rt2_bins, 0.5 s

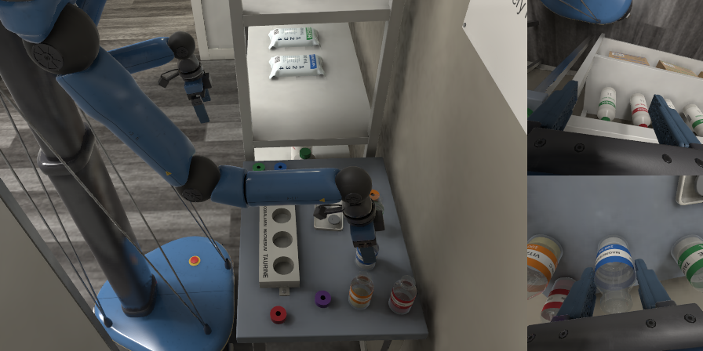R 624 -299 66, 25 -3 -97, 12 99 0, 52. L 222 229 93, 15 0 -99, 0 100 0, 94. Base. Camera 390 -888 962, 0 68 -73, 100 -5 -4

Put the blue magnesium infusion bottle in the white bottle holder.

0 128 128 137 128 128 128 155 128 128 128 128 128 128 0 128 128 128
